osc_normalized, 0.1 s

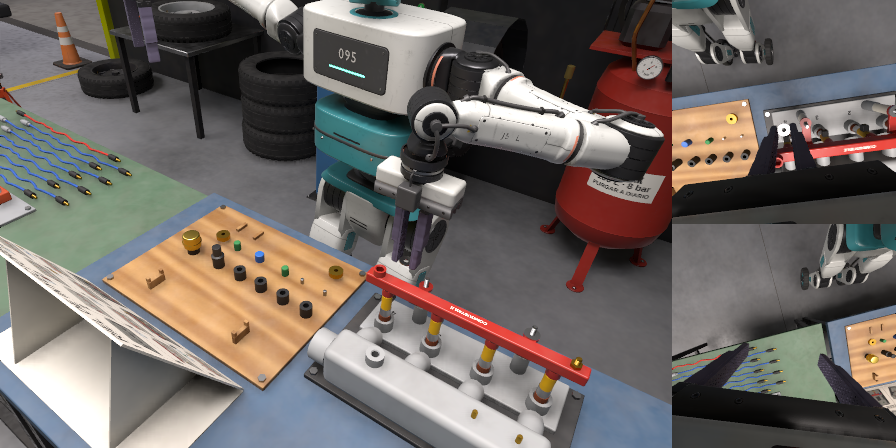R 349 -460 308, 0 1 -100, 26 97 1, 128. L 355 330 136, 0 -1 -100, -14 99 -1, 22. Base. Camera 897 636 651, -61 -53 -60, -67 74 4

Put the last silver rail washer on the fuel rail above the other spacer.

[0.000, 0.000, 0.000, 0.000, 0.000, 0.000, -1.00, -0.010, 0.075, -0.008, 0.000, 0.000, 0.000, 0.99, 0.000, 0.000, 0.000]
